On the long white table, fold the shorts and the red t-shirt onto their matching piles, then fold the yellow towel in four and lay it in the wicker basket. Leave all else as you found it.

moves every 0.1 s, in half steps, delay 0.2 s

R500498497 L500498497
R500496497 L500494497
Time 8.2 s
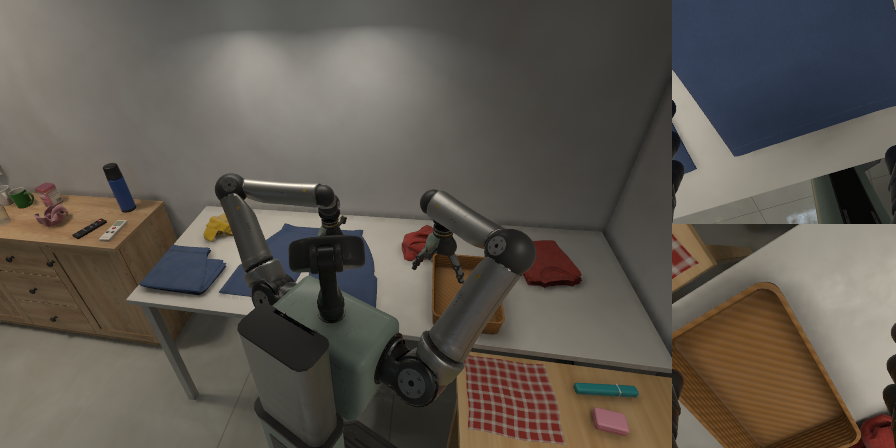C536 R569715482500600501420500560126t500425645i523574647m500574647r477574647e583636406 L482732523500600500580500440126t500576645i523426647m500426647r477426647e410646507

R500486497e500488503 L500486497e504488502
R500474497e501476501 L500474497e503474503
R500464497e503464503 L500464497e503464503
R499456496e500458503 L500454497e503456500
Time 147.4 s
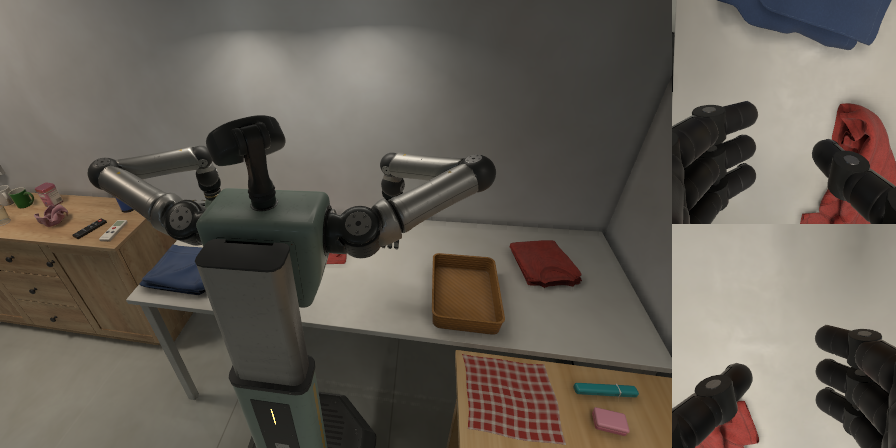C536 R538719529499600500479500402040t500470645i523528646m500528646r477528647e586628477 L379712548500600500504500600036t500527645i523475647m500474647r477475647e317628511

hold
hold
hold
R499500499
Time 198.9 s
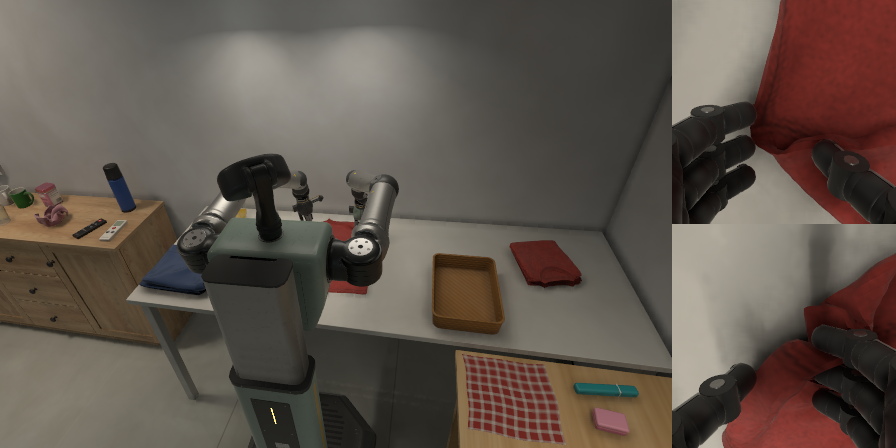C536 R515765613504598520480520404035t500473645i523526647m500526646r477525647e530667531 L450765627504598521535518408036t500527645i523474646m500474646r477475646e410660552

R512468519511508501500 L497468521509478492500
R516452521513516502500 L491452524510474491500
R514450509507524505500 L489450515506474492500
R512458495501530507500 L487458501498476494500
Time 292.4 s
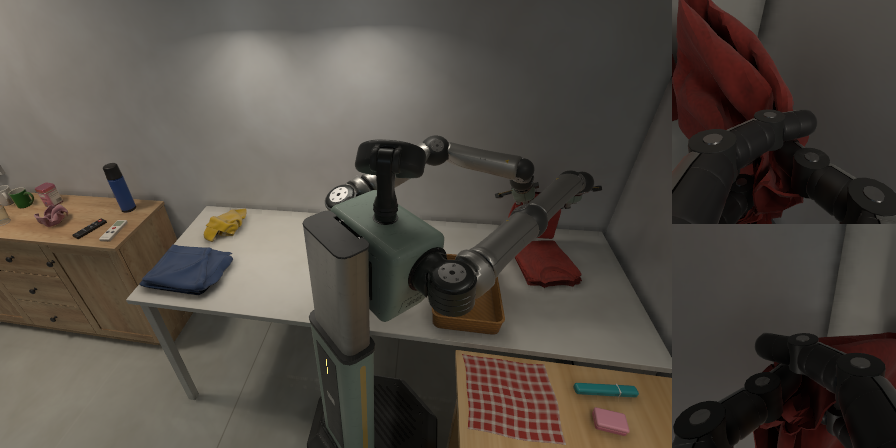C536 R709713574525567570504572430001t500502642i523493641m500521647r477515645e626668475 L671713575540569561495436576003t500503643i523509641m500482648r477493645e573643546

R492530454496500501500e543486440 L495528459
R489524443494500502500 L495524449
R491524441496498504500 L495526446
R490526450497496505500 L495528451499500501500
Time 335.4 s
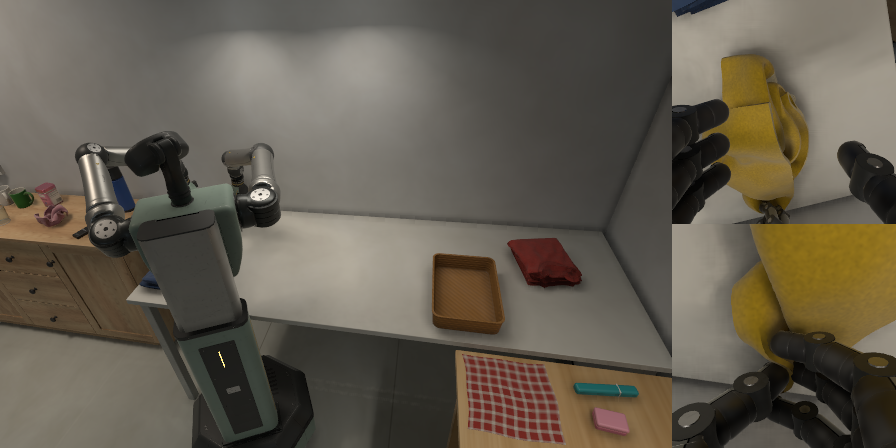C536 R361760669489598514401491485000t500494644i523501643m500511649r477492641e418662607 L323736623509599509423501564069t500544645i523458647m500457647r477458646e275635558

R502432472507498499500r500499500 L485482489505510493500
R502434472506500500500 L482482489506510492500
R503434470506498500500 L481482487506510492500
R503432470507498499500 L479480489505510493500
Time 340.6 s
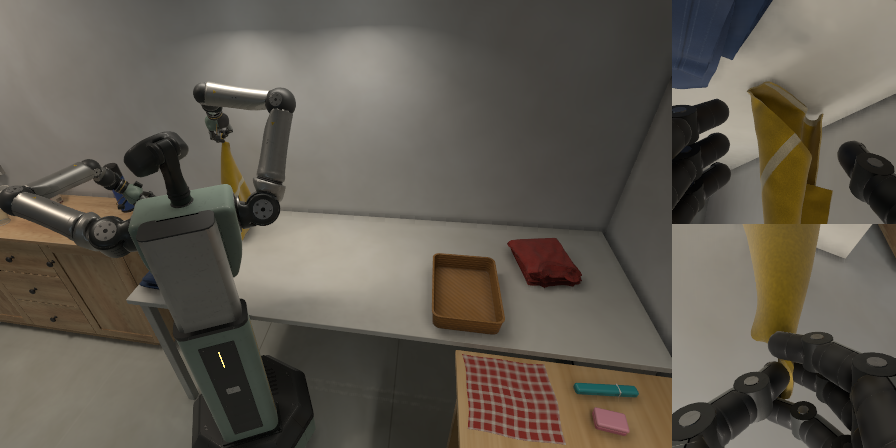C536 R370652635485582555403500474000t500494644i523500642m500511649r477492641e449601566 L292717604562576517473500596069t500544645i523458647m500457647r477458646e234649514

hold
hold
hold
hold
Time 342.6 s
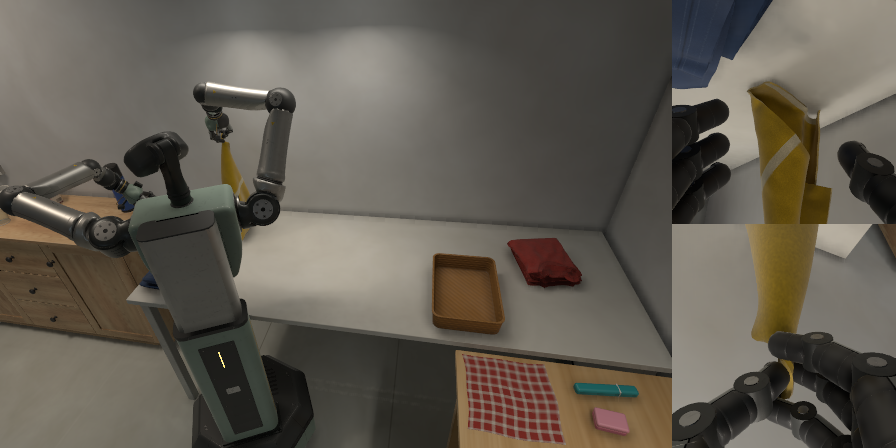C536 R370652635485582555403500474000t500494644i523500642m500511649r477492641e449601566 L292717604562576517473500596069t500544645i523458647m500457647r477458646e234649514

hold
hold
hold
hold
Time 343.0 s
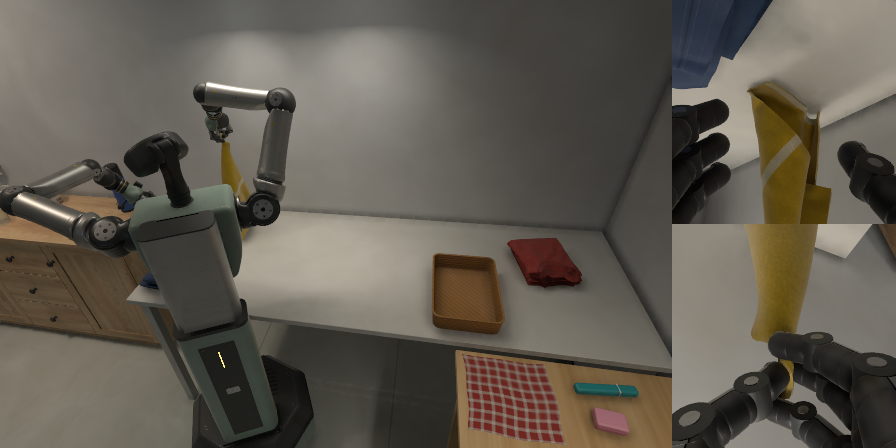C536 R370652635485582555403500474000t500494644i523500642m500511649r477492641e449601566 L292717604562576517473500596069t500544645i523458647m500457647r477458646e234649514

hold
hold
hold
hold
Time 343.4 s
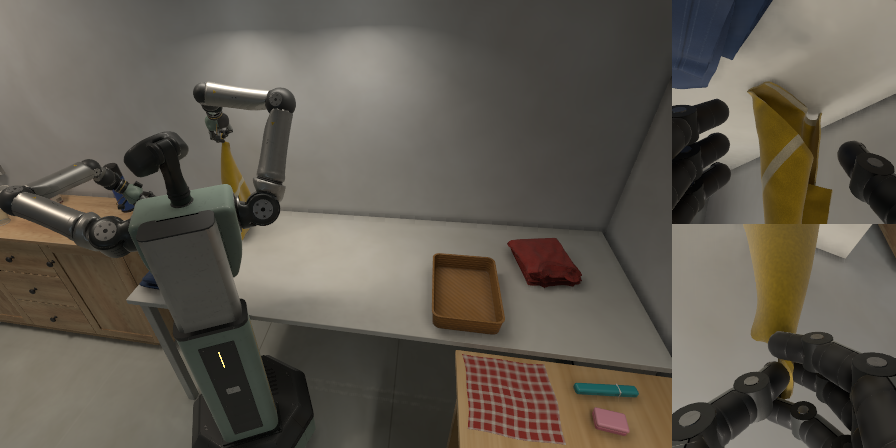C536 R370652635485582555403500474000t500494644i523500642m500511649r477492641e449601566 L292717604562576517473500596069t500544645i523458647m500457647r477458646e234649514

hold
hold
hold
hold
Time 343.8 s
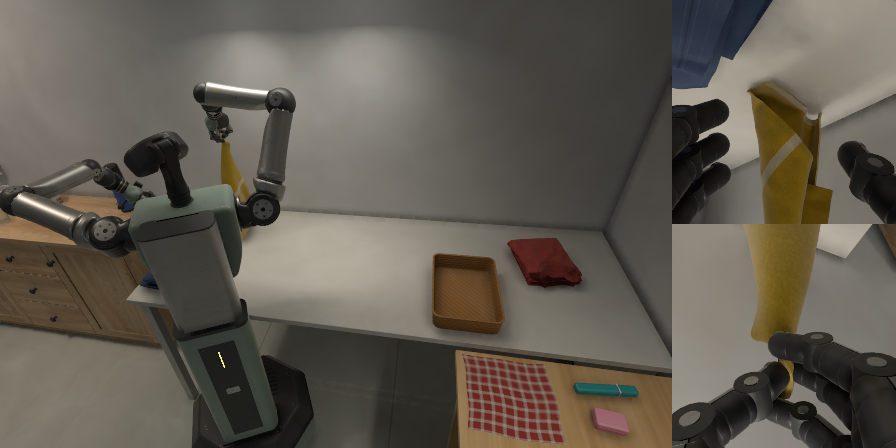C536 R370652635485582555403500474000t500494644i523500642m500511649r477492641e449601566 L292717604562576517473500596069t500544645i523458647m500457647r477458646e234649514

hold
hold
hold
hold
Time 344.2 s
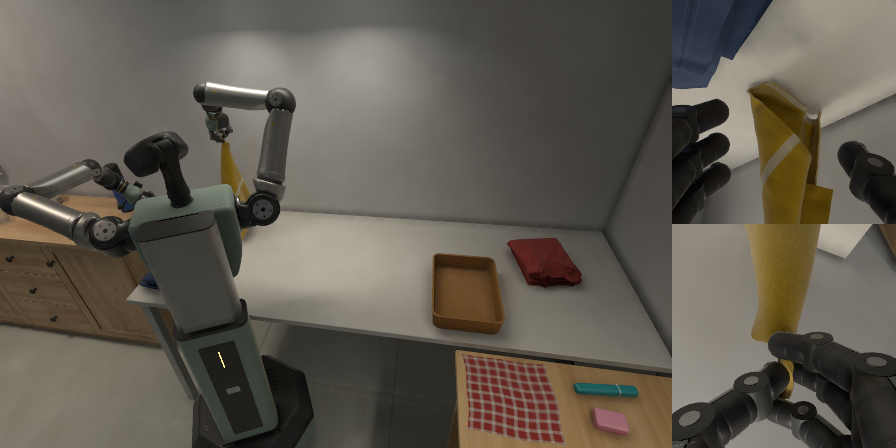C536 R370652635485582555403500474000t500494644i523500642m500511649r477492641e449601566 L292717604562576517473500596069t500544645i523458647m500457647r477458646e234649514

hold
hold
hold
hold
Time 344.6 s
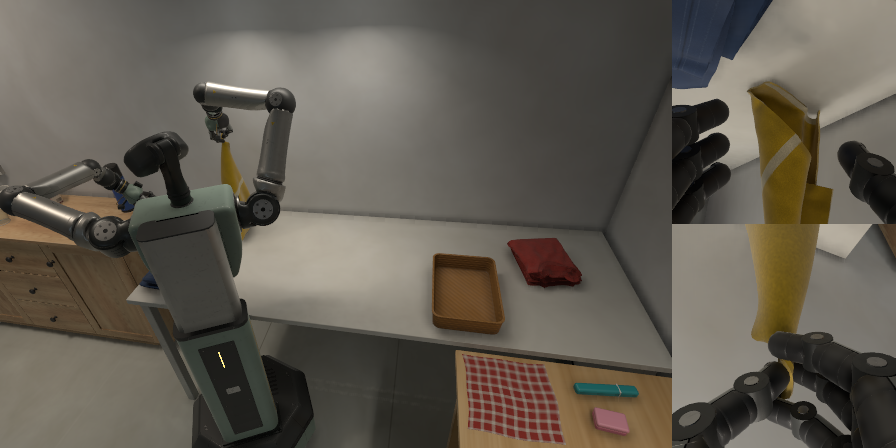C536 R370652635485582555403500474000t500494644i523500642m500511649r477492641e449601566 L292717604562576517473500596069t500544645i523458647m500457647r477458646e234649514

hold
hold
hold
hold
hold
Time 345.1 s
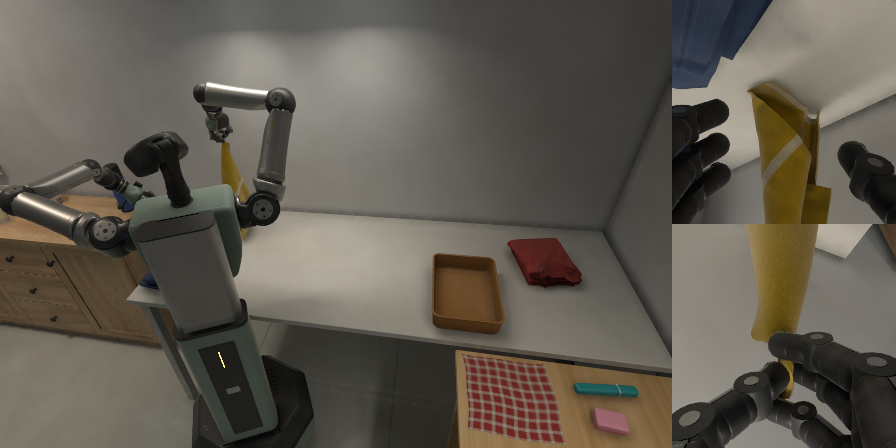C536 R370652635485582555403500474000t500494644i523500642m500511649r477492641e449601566 L292717604562576517473500596069t500544645i523458647m500457647r477458646e234649514

hold
hold
hold
hold
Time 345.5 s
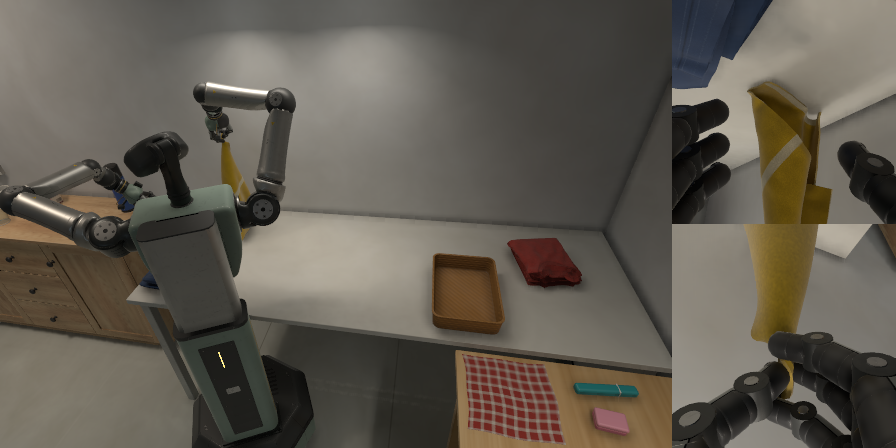C536 R370652635485582555403500474000t500494644i523500642m500511649r477492641e449601566 L292717604562576517473500596069t500544645i523458647m500457647r477458646e234649514

hold
hold
hold
hold
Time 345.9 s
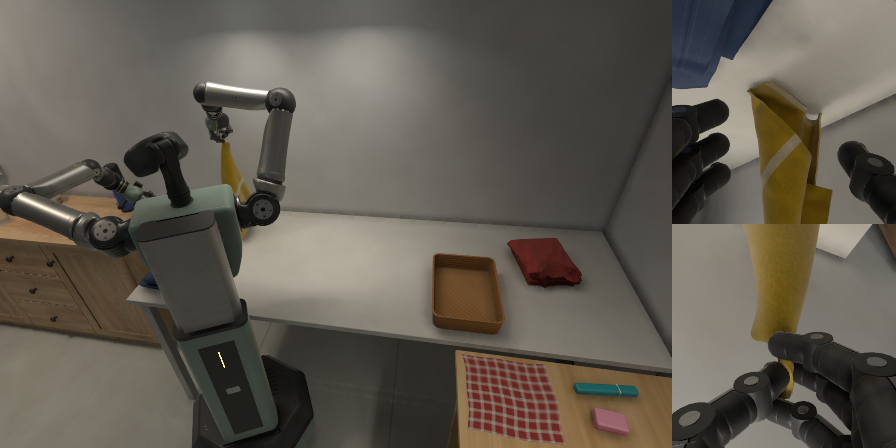C536 R370652635485582555403500474000t500494644i523500642m500511649r477492641e449601566 L292717604562576517473500596069t500544645i523458647m500457647r477458646e234649514

hold
hold
hold
hold
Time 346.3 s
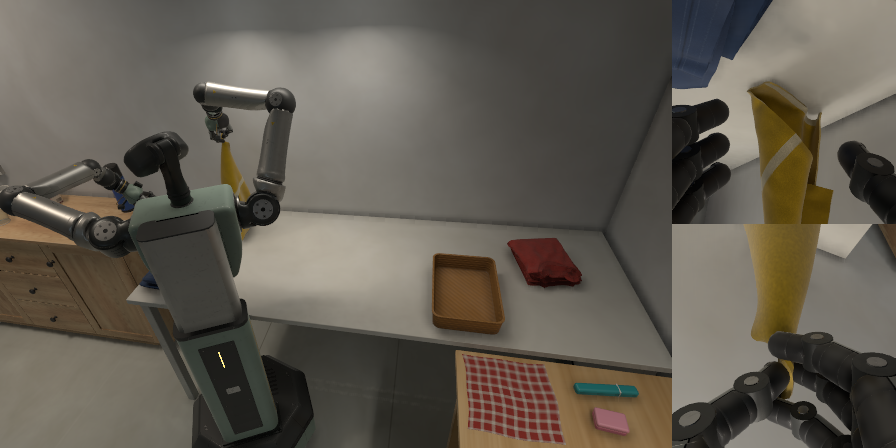C536 R370652635485582555403500474000t500494644i523500642m500511649r477492641e449601566 L292717604562576517473500596069t500544645i523458647m500457647r477458646e234649514

hold
hold
hold
R503496497500494500500
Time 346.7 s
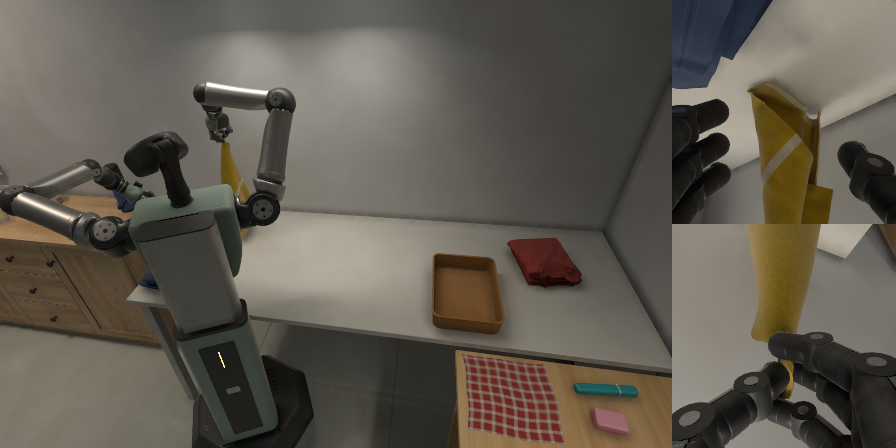C536 R370652635485582555403500474000t500494644i523500642m500511649r477492641e449601566 L292717604562576517473500596069t500544645i523458647m500457647r477458646e234649514

R504496496501486499500
R506496495501478499500
R506496495501472499500
R506496495500470500500
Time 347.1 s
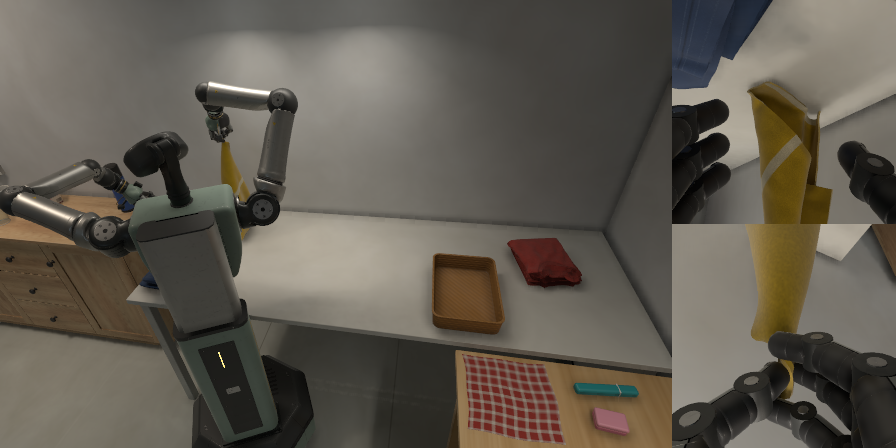C536 R370652634480582554406501465000t500494644i523500642m500511649r477492641e453602566 L292717604562576517473500596069t500544645i523458647m500457647r477458646e234649514

R504494496500470500500
R504494496501470499500
R504494496501470499500m500479491
R503494495501470499500
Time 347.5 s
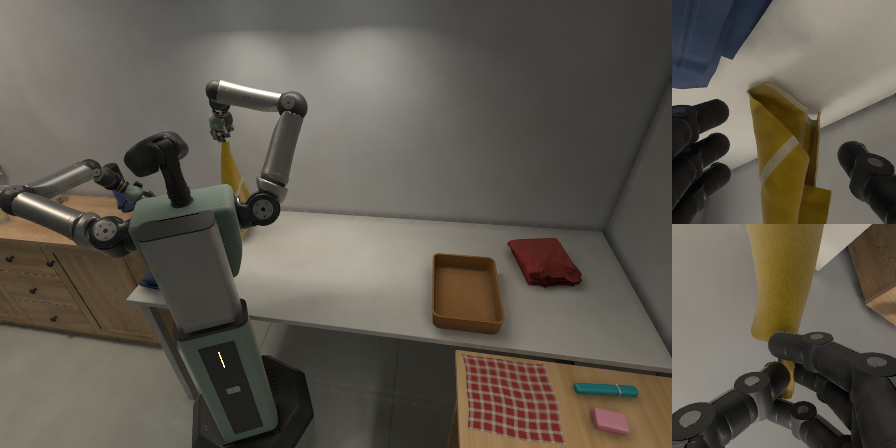C536 R371651634469582549417502445000t500495644i523500642m500511649r477492641e460605567 L293717604562576517473500596069t500544645i523458647m500457647r477458646e234649514

R503494495501470499500
R506496495500470500500e520522517
R506496495500472500500e519522518
R506496498501472499500
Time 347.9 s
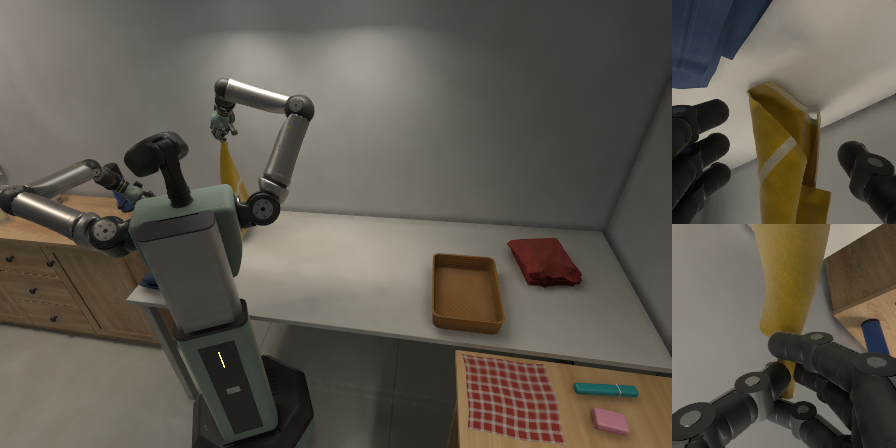C536 R371650633460581542432504427000t500495644i523500642m500512649r477492641e465609569 L292717604562576517473500596069t500544645i523458647m500457647r477458646e234649514

R503494497501470499500
R503494495501470499500m500478491
R503494495501470499500
R504496496500470500500
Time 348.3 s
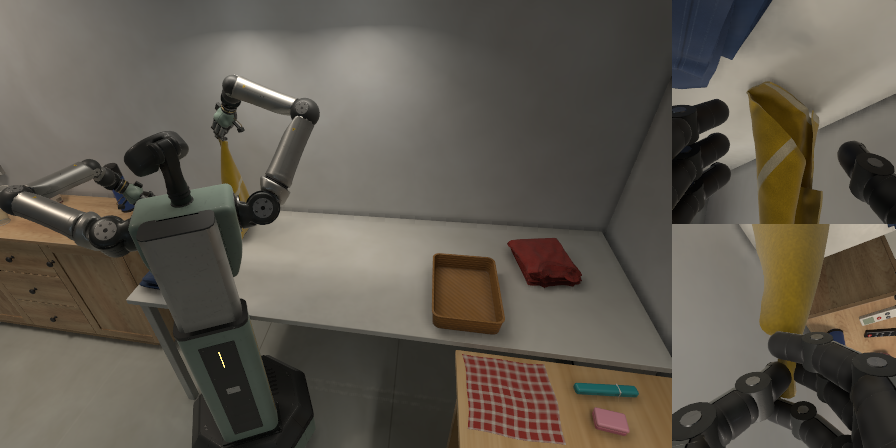C536 R371649632452582533449505414000t500496643i523500642m500512649r477492641e468612570 L293717604562576517473500596069t500544645i523458647m500457647r477458646e234648514

R504496496500470500500
R504494496501470499500t500517490
R502494496501470499500
R502494496501470499500
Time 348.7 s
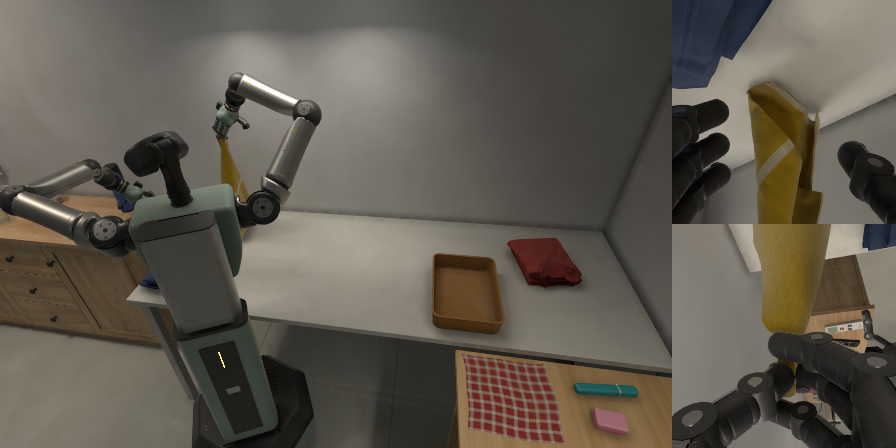C536 R372649632447582522470506405000t500497643i523500642m500513650r477491641e469614571 L293717604562576517473500596069t500544645i523458647m500457647r477458646e234648514

R502496496501470499500
R503496495501470499500
R503494495501472499500e482490500
R503494497501474499500m500476490
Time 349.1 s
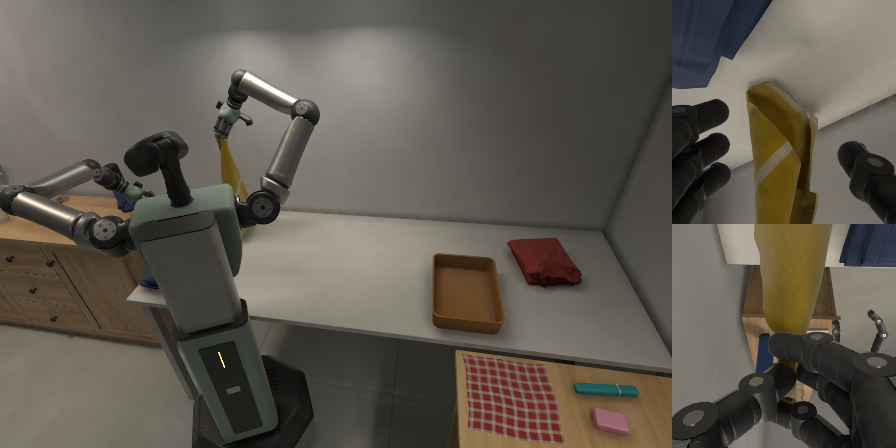C536 R372648631444582510493508401000t500499642i523500642m500513650r477491641e467613572 L293717604562576517473500596069t500544645i523458647m500457647r477458646e234648514

R502494496500474500500r500499500
R502496496500478500500
R503498497501486499500t500515491
hold
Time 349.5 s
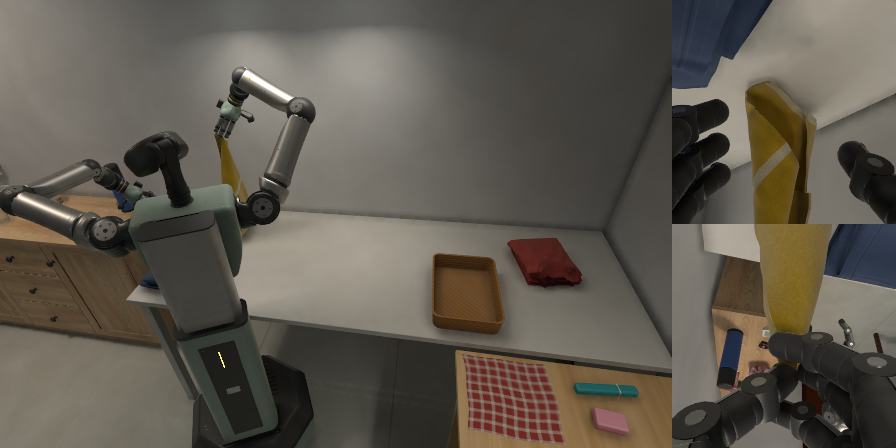C536 R372647630444583500512508401000t500500642i523500642m500514650r477491641e463611573 L293717604562576517473500596069t500544645i523458647m500457647r477458646e234649514

R502498496500498500500i500499500
R503498497m500475489
hold
hold
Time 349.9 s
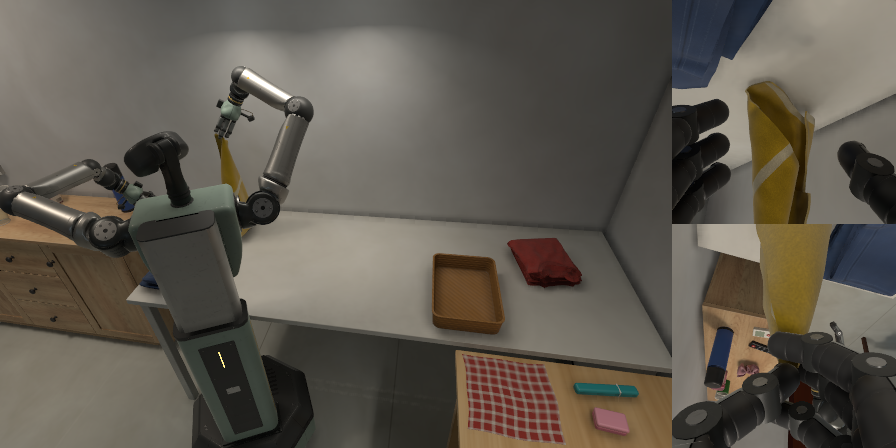C536 R372647630444583499515508401000t500501641i523500642m500514650r477491641e462611572 L293717604562576517473500596069t500544645i523458647m500457647r477458646e234649514

Rm500474489 B499497498
B496491494
B491482488
B487473481
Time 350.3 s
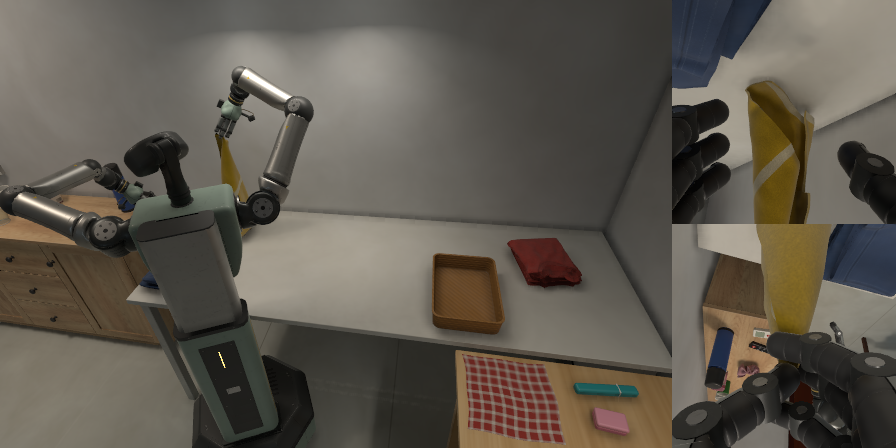C536 R374647630444583499514508401000t500501641i523499642m500514651r477491641e465611572 L294717604563576516474500597069t500544645i523458647m500457647r477458646e236649515

B483465476
B480459471
B477453467
B475448463
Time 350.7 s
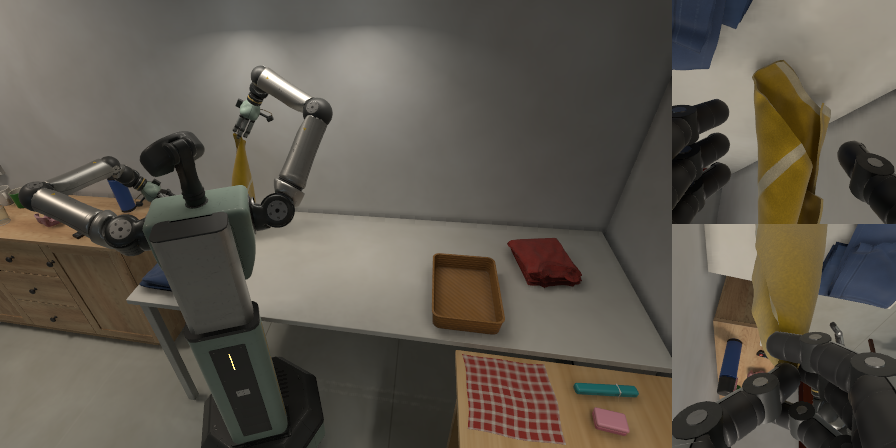C536 R401647627444583503507508401000t500501641i523499642m500514651r477491641e487611562 L319717606563576512481500598069t500544645i523458647m500457647r477458646e254648521

B472444461
B470441458
Rt500514491 B469440457
B469439457
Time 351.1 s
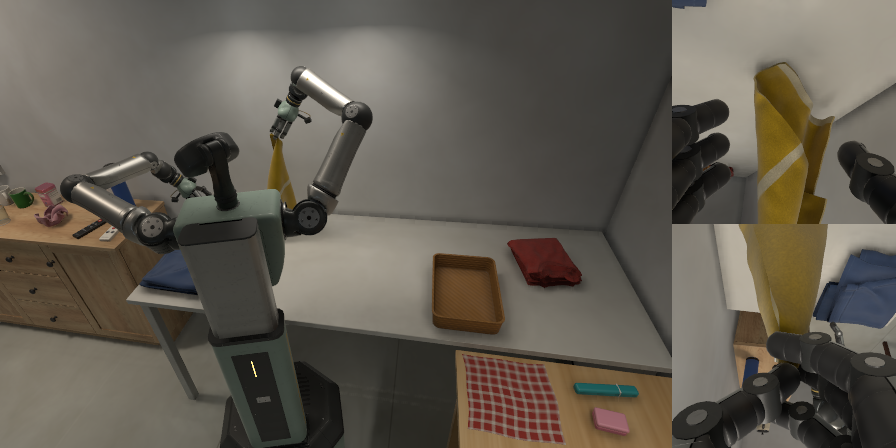C536 R443647617445583510495508400000t500501641i523499642m500514651r477491641e520611542 L360717607564576504493500600069t500544645i523458647m500457647r477458646e285649530

R499498496 B470440457
B471442459
B472445461
B474448463
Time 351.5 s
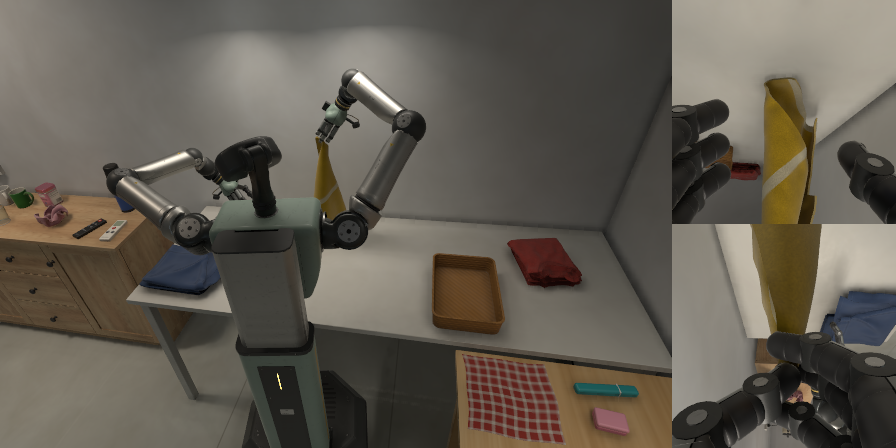C536 R488647600446583517482508402000t500501641i523499642m500514651r477491641e555611517 L404717601564577496506500600069t500544645i523458647m500457647r477458646e320649535

B477454467
B480460472
B484467476
B488475482
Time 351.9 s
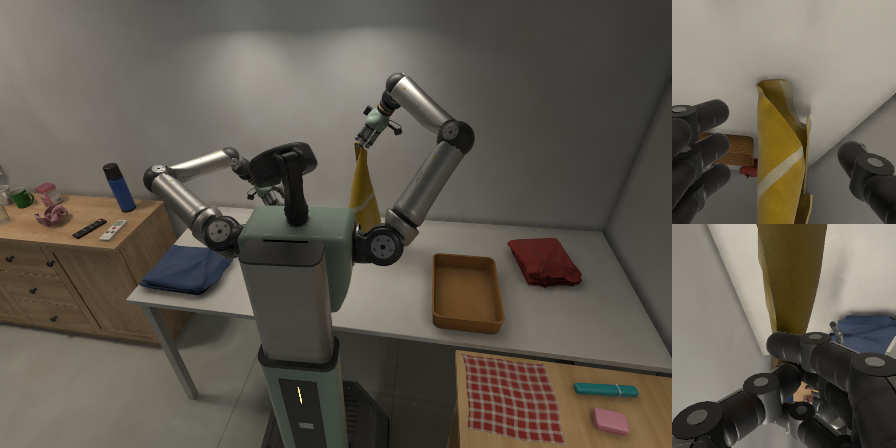C536 R522647583448583522472509404000t500501641i523499642m500514651r477491641e579611493 L438717592563577490516500599069t500544645i523458647m500457647r477458646e347649535

B492483488
B496491494
hold
hold
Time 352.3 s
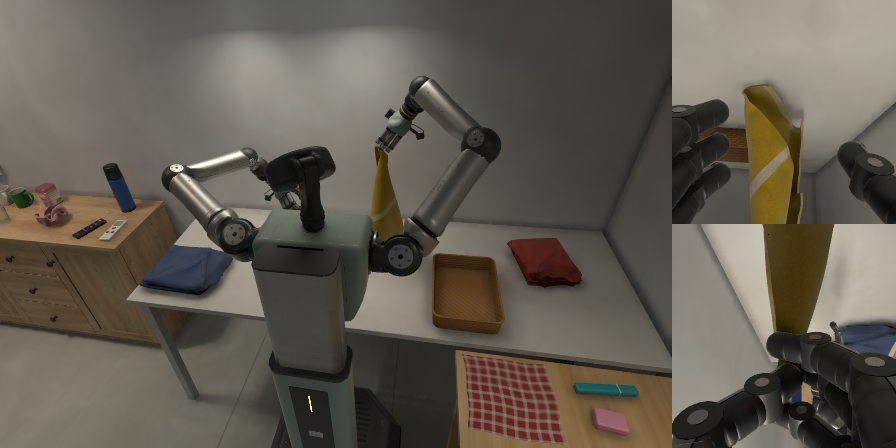C536 R534647576449583524469508405000t500502640i523499642m500514651r477491641e588611484 L451717588563577487520500598069t500544645i523458647m500457647r477458646e358649535

Rt500511493
Ri500499500
hold
hold
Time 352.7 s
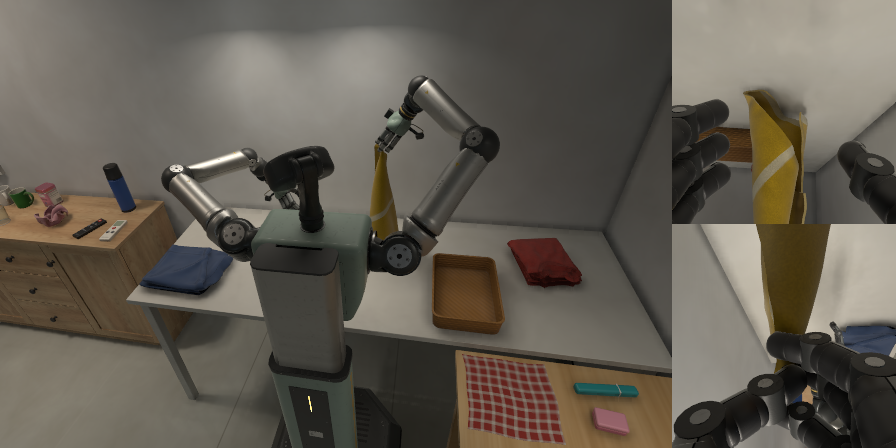C536 R533647576450583524469508405000t500505639i523499642m500514651r477491641e588611484 L450717589563576487520500598069t500544645i523458647m500457647r477458646e358649535

Rr500499500
hold
hold
hold
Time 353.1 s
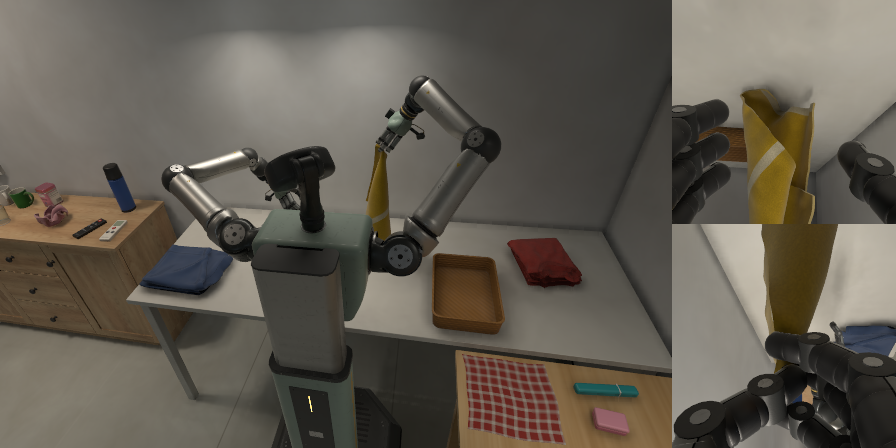C536 R533647576449583524469508405000t500505639i523499642m500514651r477490641e588611484 L450717588563576487520500598069t500544645i523458647m500457647r477458646e358649535

hold
hold
hold
hold
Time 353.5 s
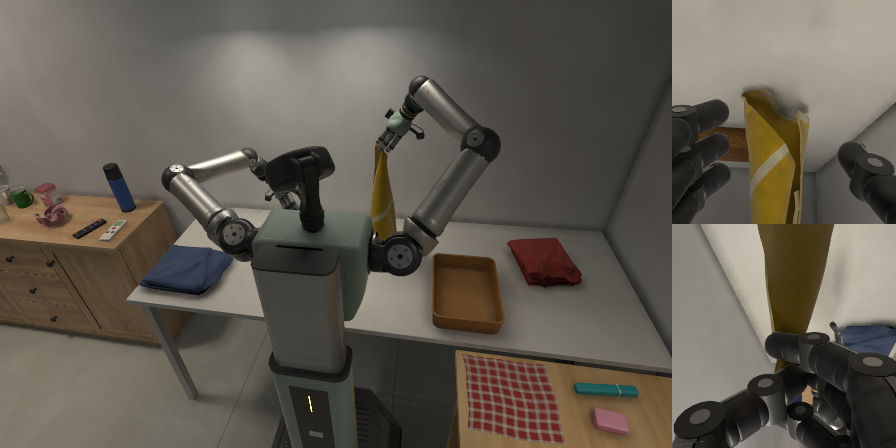C536 R533647576449583524469508405000t500505639i523499642m500514651r477490641e588611484 L450717588563576487520500598069t500544645i523458647m500457647r477458646e358649535

hold
hold
hold
hold
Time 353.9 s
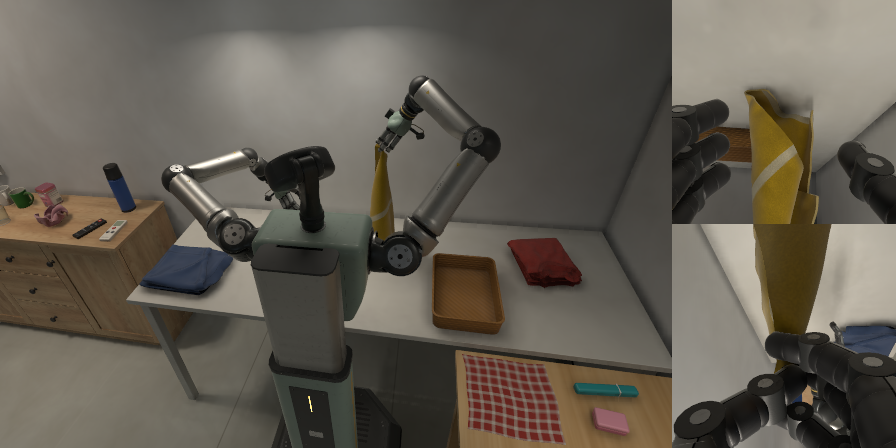C536 R533647576449583524469508405000t500505639i523499642m500514651r477490641e588611484 L450717588563576487520500598069t500544645i523458647m500457647r477458646e358649535

hold
hold
hold
hold
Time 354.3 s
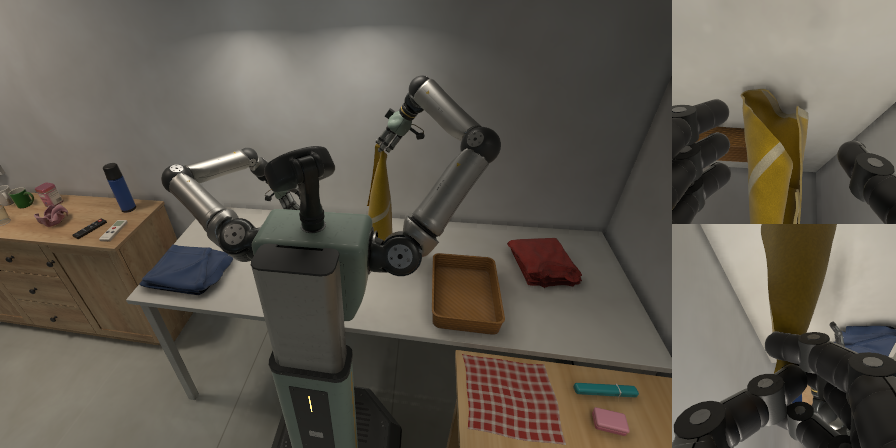C536 R533647576449583524469508405000t500505639i523499642m500514651r477490641e588611484 L450717588563576487520500598069t500544645i523458647m500457647r477458646e358649535

hold
hold
hold
hold
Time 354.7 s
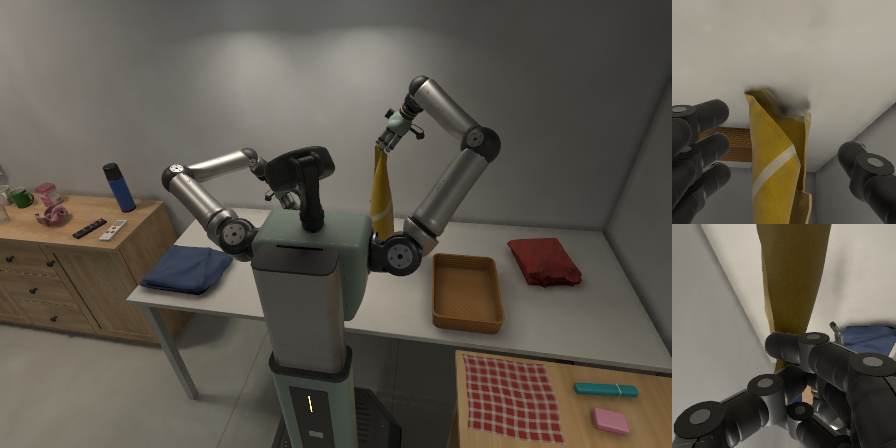C536 R533647576449583524469508405000t500505639i523499642m500514651r477490641e588611484 L450717588563576487520500598069t500544645i523458647m500457647r477458646e358649535

hold
hold
hold
hold
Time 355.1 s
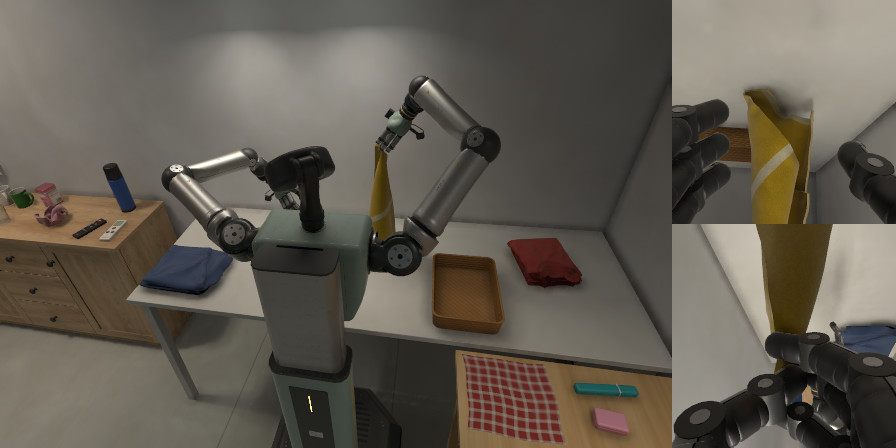C536 R533647576449583524469508405000t500505639i523499642m500514651r477490641e588611484 L450717588563576487520500598069t500544645i523458647m500457647r477458646e358649535

hold
hold
hold
hold
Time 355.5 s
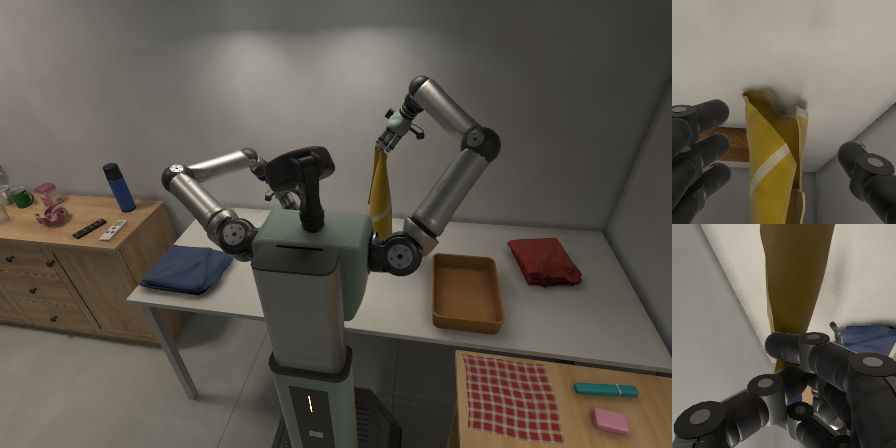C536 R533647576449583524469508405000t500505639i523499642m500514651r477490641e588611484 L450717588563576487520500598069t500544645i523458647m500457647r477458646e358649535

hold
hold
hold
hold
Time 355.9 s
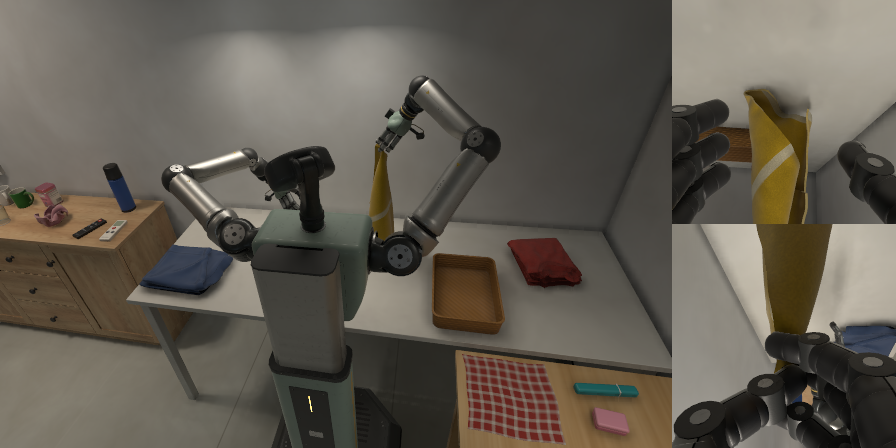C536 R533647576449583524469508405000t500505639i523499642m500514651r477490641e588611484 L450717588563576487520500598069t500544645i523458647m500457647r477458646e358649535

hold
hold
hold
hold
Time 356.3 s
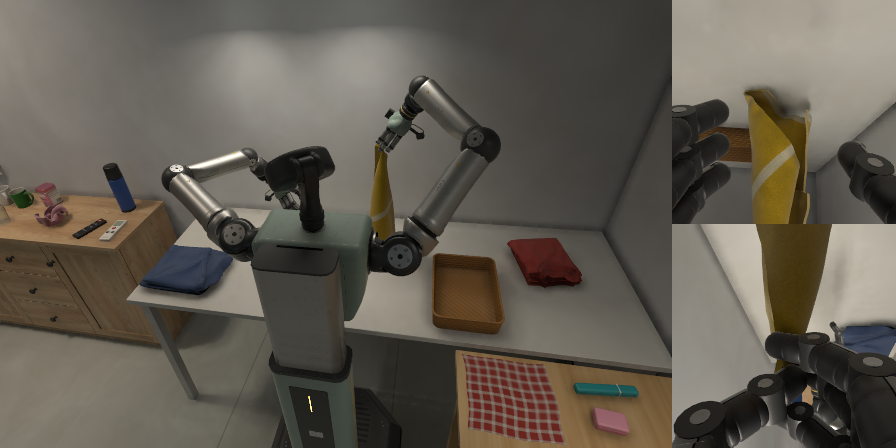C536 R533647576449583524469508405000t500505639i523499642m500514651r477490641e588611484 L450717588563576487520500598069t500544645i523458647m500457647r477458646e358649535

hold
hold
hold
hold
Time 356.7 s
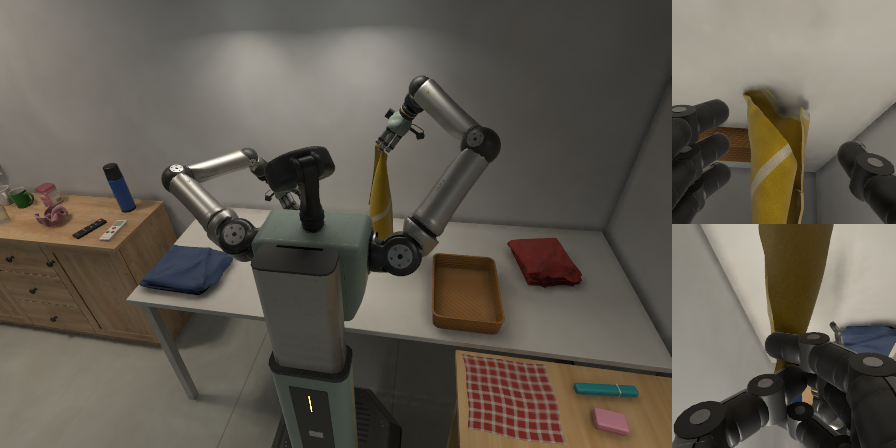C536 R533647576449583524469508405000t500505639i523499642m500514651r477490641e588611484 L450717588563576487520500598069t500544645i523458647m500457647r477458646e358649535

hold
hold
hold
hold
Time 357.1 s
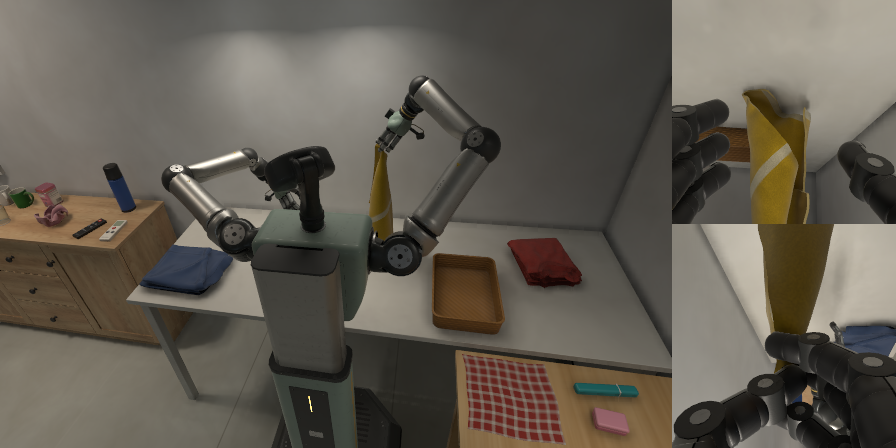C536 R533647576449583524469508405000t500505639i523499642m500514651r477490641e588611484 L450717588563576487520500598069t500544645i523458647m500457647r477458646e358649535

hold
hold
hold
hold
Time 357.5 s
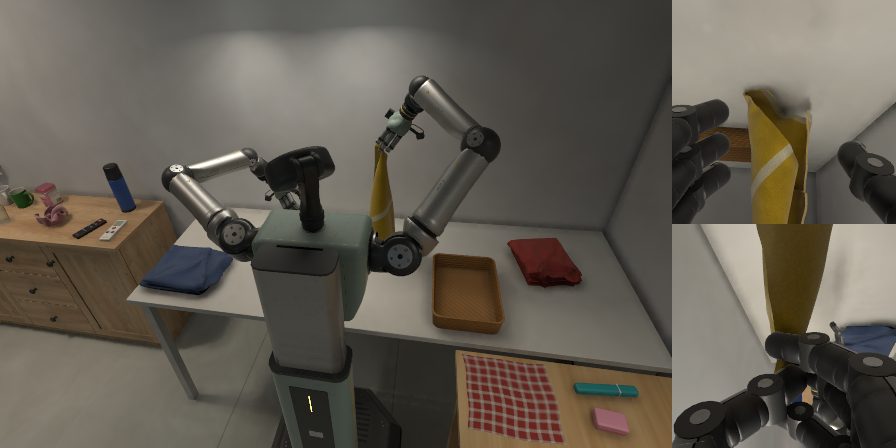C536 R533647576449583524469508405000t500505639i523499642m500514651r477490641e588611484 L450717588563576487520500598069t500544645i523458647m500457647r477458646e358649535

hold
hold
hold
hold
